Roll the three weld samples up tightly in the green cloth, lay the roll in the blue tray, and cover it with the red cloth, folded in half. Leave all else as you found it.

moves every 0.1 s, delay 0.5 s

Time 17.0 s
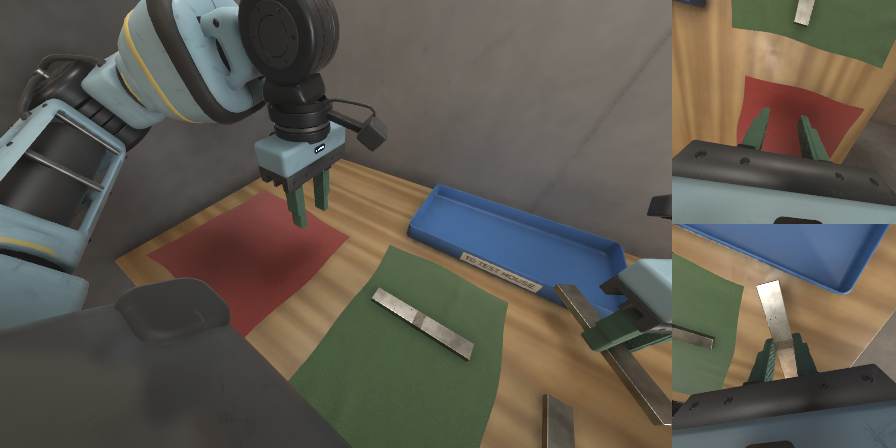C542 R573570280500600500600500508025e610515211 L490557319500600500439500421040e418523336

R463500519501476500500e476504527
R472500515500481500500e479502521
R479500511500486500500e484502515
R489499506500492501500e492500507
Re498500502
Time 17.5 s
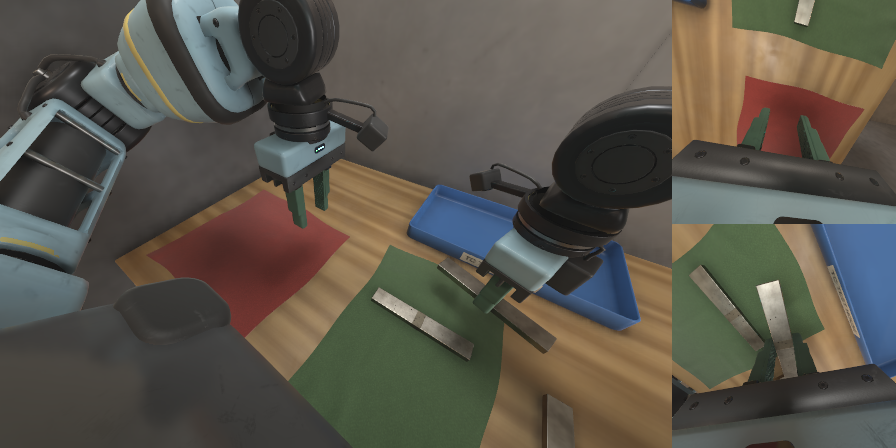C542 R547571293500600500576500564025e596515234 L490557319500600500439500421040e418523336

R500499500
hold
R499500498
R491503489
R483507479501500499500
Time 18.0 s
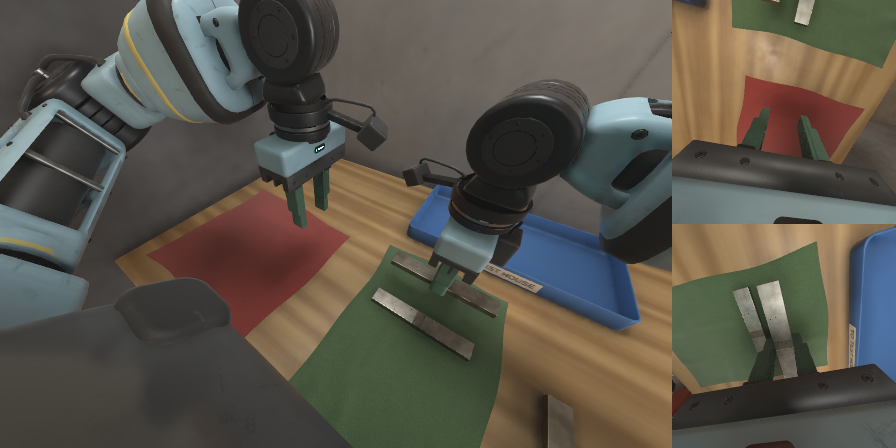C542 R538572299500600500560501580025e589516241 L490558319500600500439500421040e418523336

R482514478
R486520482
R492520490e500506502
R497516496e499504502
R499507500
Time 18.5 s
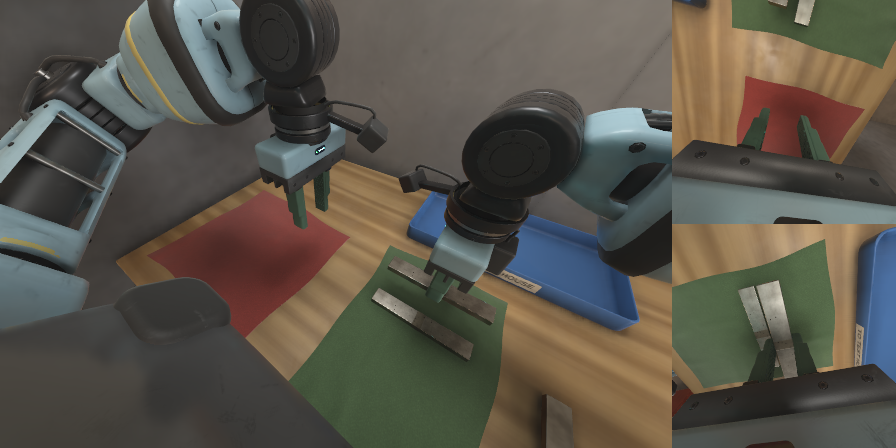C542 R534574294500600500560500580025e590517240 L490558319500600500439500421040e418523336

R500502500
R500501500
hold
R500499500
hold
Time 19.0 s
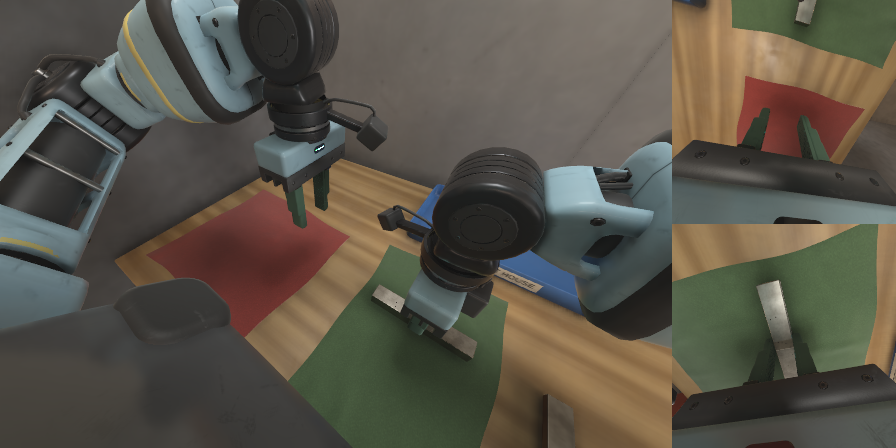C542 R529581289500600501560499580025e590519241 L490557319500600500439500421040e418523336

hold
hold
hold
R500500500500500500515
hold
hold
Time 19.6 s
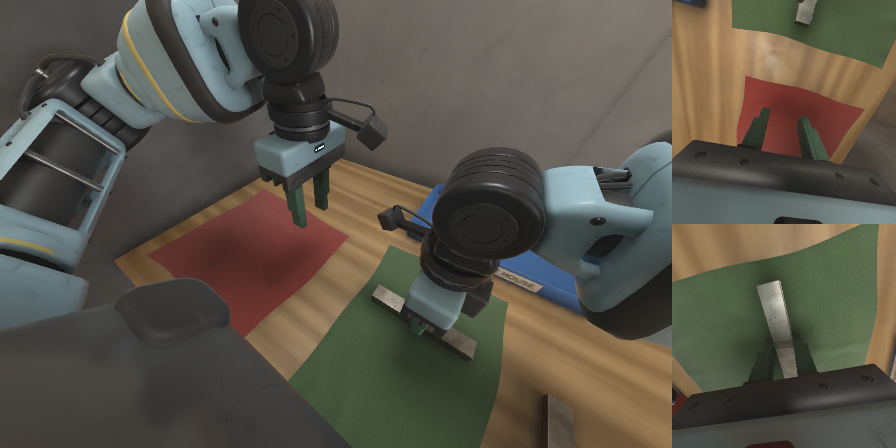C542 R529581289500600500560499580025e590519241 L490557319500600500439500421040e418523336

hold
R500498500
R500492500
R500484500
R500476500
R502474496500505500500
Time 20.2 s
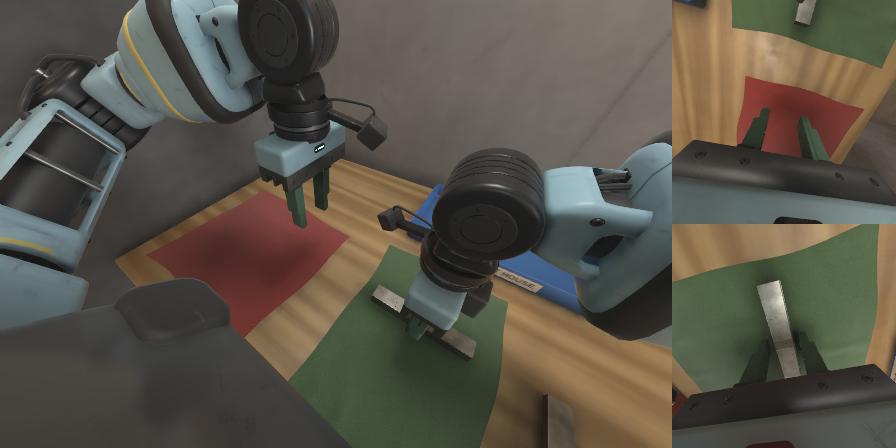C542 R529581289500600501560499580040e590519241 L490557319500600500439500421040e418523336

R510483485500517500500e509484485
R517494474500529500500
R520499469500535501500
R520500467500537501500
R521500467500537500500e520489468
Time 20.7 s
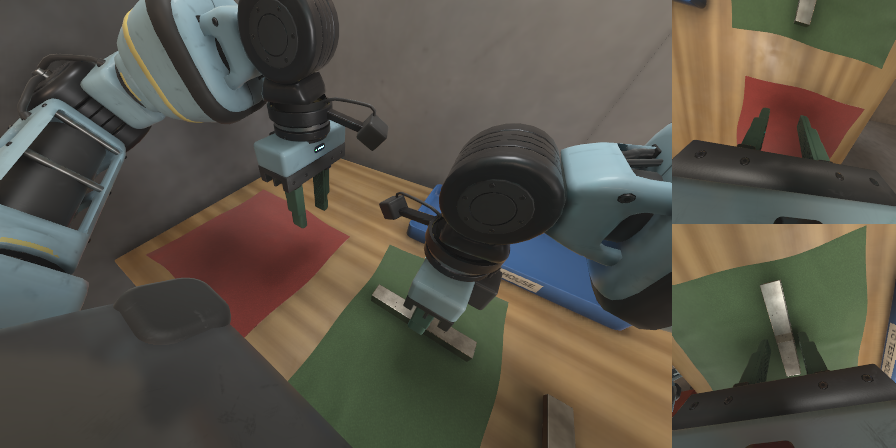C542 R530573289500600501561499579040e590515239 L490557319500600500439500421040e418523336

R521499467499537500500e518488467
R520499467499537501500e521501468
R521499467500537500500e521507468
R521500468500536500500e519507467
R519499470500535500500e518510468
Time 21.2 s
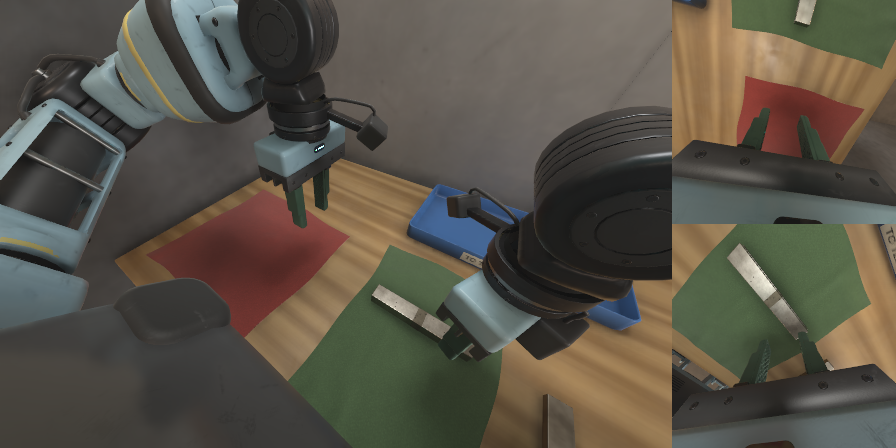C542 R539571274500600501594499533040e601509224 L490557319500600500439500421040e418523336

R516499474499530500500
R512500480499522500500
R506500490500511500500
hold
hold
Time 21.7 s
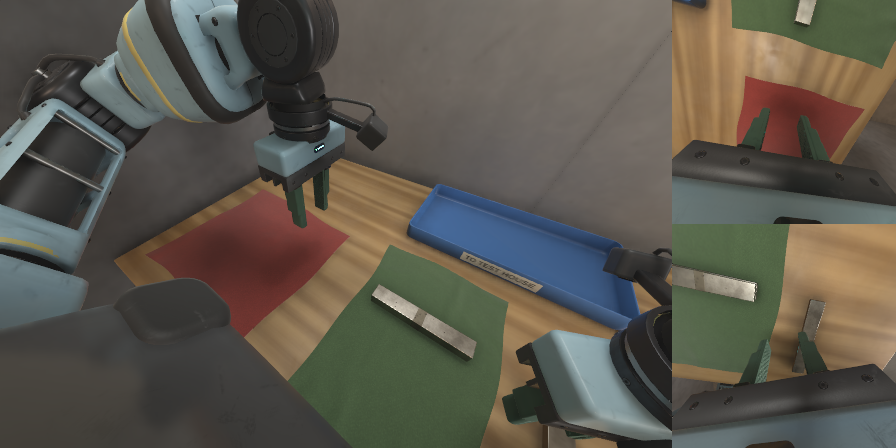C542 R550570256500600501594500466040e611511206 L490557319500600500439500421040e418523336

R501511500499500500500
R501523499
R501527499
R501525499
R500519500
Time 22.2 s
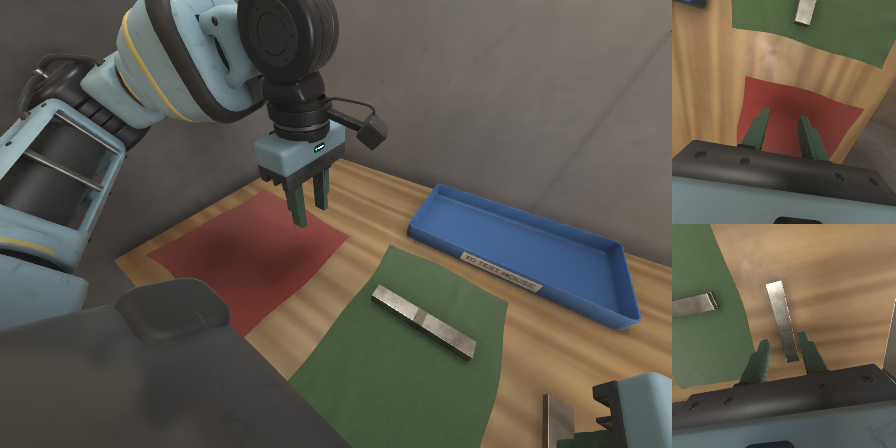C542 R554570250501600501582500442040e613512200 L490557319500600500439500421040e418523336

R500513500499500500460
R500507500
hold
hold
R500498500
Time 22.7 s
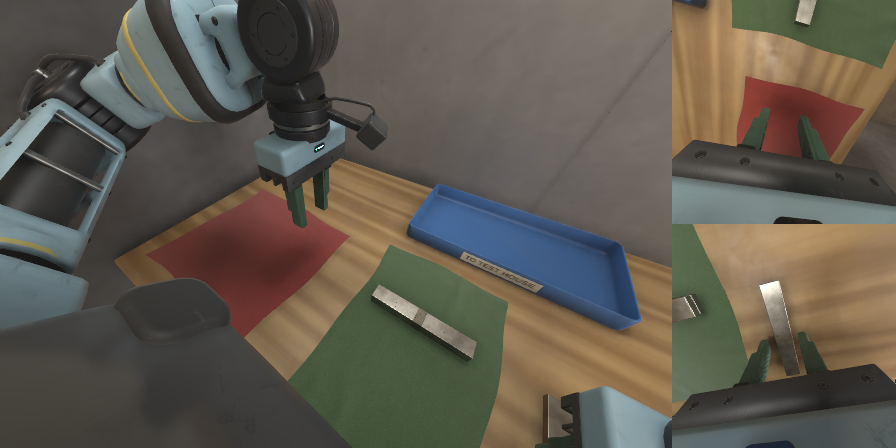C542 R554581249500600500582500442040e615518202 L490557319500600500439500421040e418523336

R500485501
R498470503501498500500e496482496
R494466510501487500500e493481504
R489470517500474500500e490488517
R485481524499468500500e488494527
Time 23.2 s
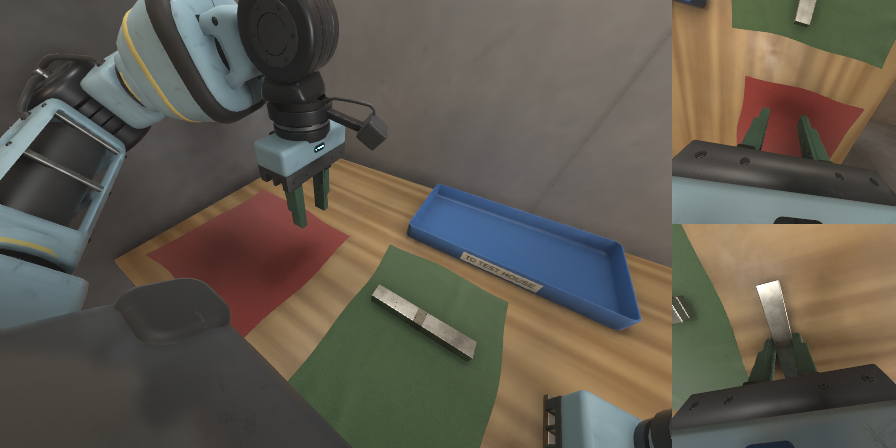C542 R554584249500600499582499442025e615519203 L490557319500600500439500421040e418523336

R482491528499466500500e487499532
R481496530500466500500e485503534
R481497531501466501500e484504532
R481498531500466501500e483505531
R481498530500466500500e481506531
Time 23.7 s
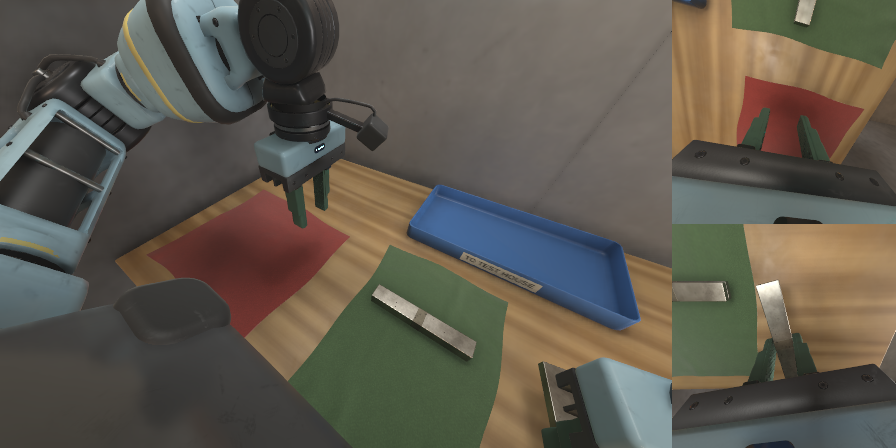C542 R550570256500600499596499471025e611513209 L490557319500600500439500421040e418523336

R481499530501465500500e480508530
R481499530501466500500e481506526
R481502529500466500500e479507526
R482506528500468500500e480510524
R487516521500480500500e485511518
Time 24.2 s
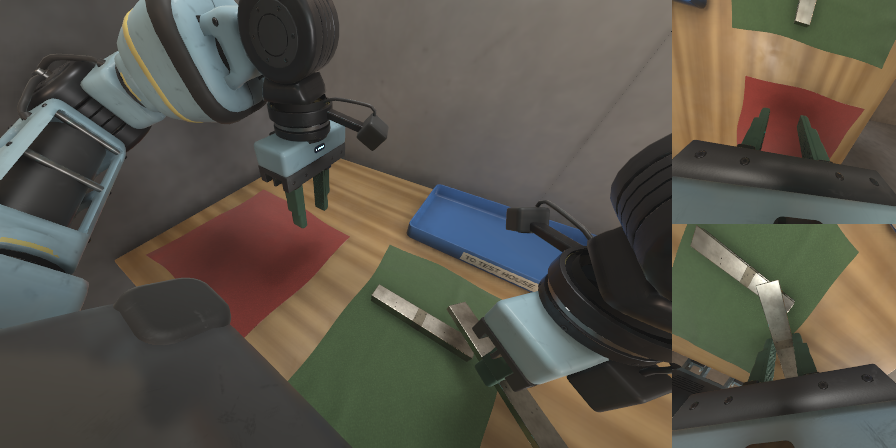C542 R540568272500600499594500535025e602515227 L490557319500600500439500421040e418523336

R492523514
R496521506
R499516501
R500508500
hold
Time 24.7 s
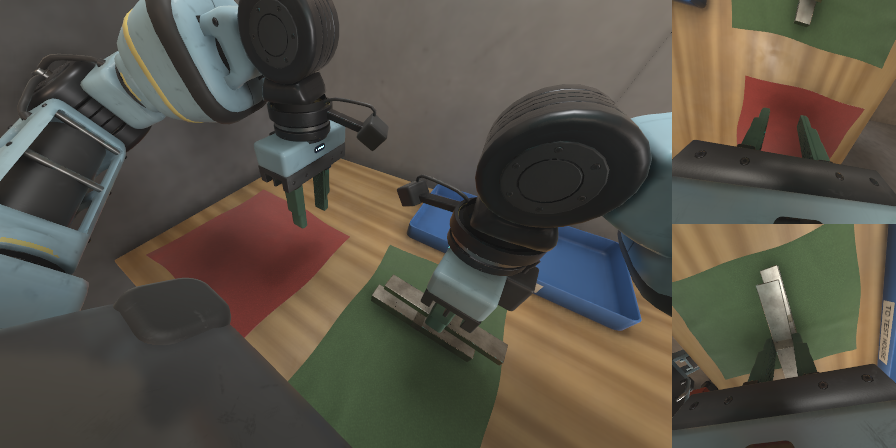C542 R531572287500600499561501579025e592520240 L490557319500600500439500421040e418523336

hold
hold
hold
hold
hold
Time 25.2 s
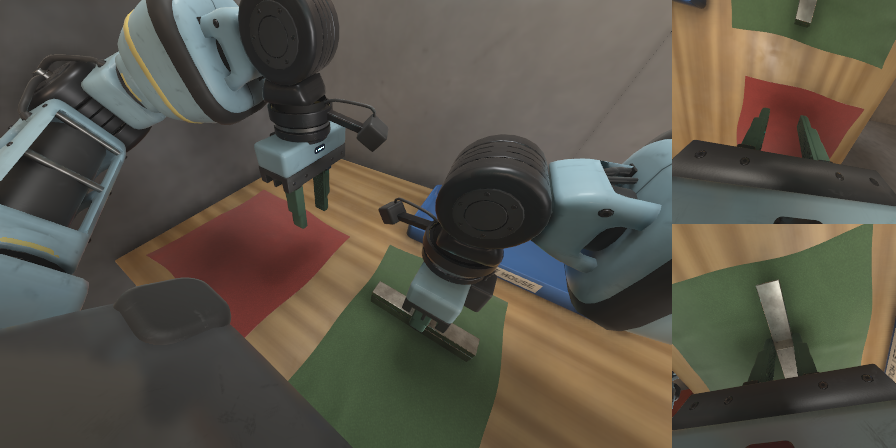C542 R530579289500600499560501580025e591524242 L490557319500600500439500421040e418523336

hold
hold
hold
hold
hold
